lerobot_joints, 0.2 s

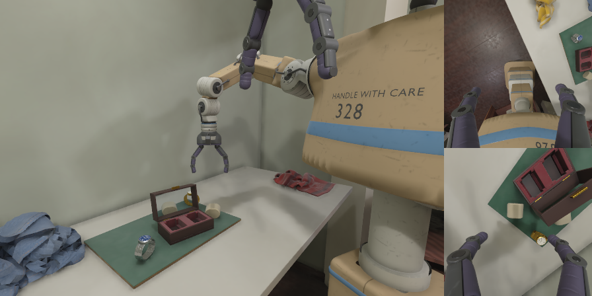R joints 14 110 -38 116 -61 8 136, 205 -553 189, 0 1 -100, 89 -46 -1, 106, tips 0 -62 146, 0 61 147. L joints 154 -13 -127 77 -47 71 -82, 346 16 466, 0 0 -100, 0 -100 0, 126, tips 0 75 146, 0 -74 147. Torso joints 588. Base. Camera 532 256 428, -42 -89 -18, -90 43 0
{"right_j1.pos": 14.4, "right_j2.pos": 109.9, "right_j3.pos": -38.1, "right_j4.pos": 115.9, "right_j5.pos": -61.1, "right_j6.pos": 8.0, "right_j7.pos": 136.0, "right_grip.pos": 84, "right_thumb_x.pos": 0.0, "right_thumb_y.pos": -61.8, "right_thumb_z.pos": 146.4, "right_index_x.pos": 0.0, "right_index_y.pos": 61.1, "right_index_z.pos": 147.1, "left_j1.pos": 153.7, "left_j2.pos": -13.2, "left_j3.pos": -126.5, "left_j4.pos": 76.9, "left_j5.pos": -47.0, "left_j6.pos": 70.9, "left_j7.pos": -82.0, "left_grip.pos": 100, "left_thumb_x.pos": 0.0, "left_thumb_y.pos": 74.6, "left_thumb_z.pos": 146.0, "left_index_x.pos": 0.0, "left_index_y.pos": -74.0, "left_index_z.pos": 146.6, "t1.pos": 588.0, "forward.pos": 0.0, "left.pos": 0.0, "turn_left.pos": 0.0}

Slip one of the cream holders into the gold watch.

{"right_j1.pos": 13.8, "right_j2.pos": 108.7, "right_j3.pos": -41.4, "right_j4.pos": 111.4, "right_j5.pos": -58.3, "right_j6.pos": 7.4, "right_j7.pos": 131.8, "right_grip.pos": 72, "right_thumb_x.pos": 0.0, "right_thumb_y.pos": -56.3, "right_thumb_z.pos": 146.3, "right_index_x.pos": 0.0, "right_index_y.pos": 49.9, "right_index_z.pos": 147.0, "left_j1.pos": 153.7, "left_j2.pos": -13.2, "left_j3.pos": -126.5, "left_j4.pos": 76.9, "left_j5.pos": -47.0, "left_j6.pos": 70.9, "left_j7.pos": -82.0, "left_grip.pos": 100, "left_thumb_x.pos": 0.0, "left_thumb_y.pos": 74.6, "left_thumb_z.pos": 146.0, "left_index_x.pos": 0.0, "left_index_y.pos": -74.0, "left_index_z.pos": 146.6, "t1.pos": 588.0, "forward.pos": 0.0, "left.pos": -0.1, "turn_left.pos": 0.0}
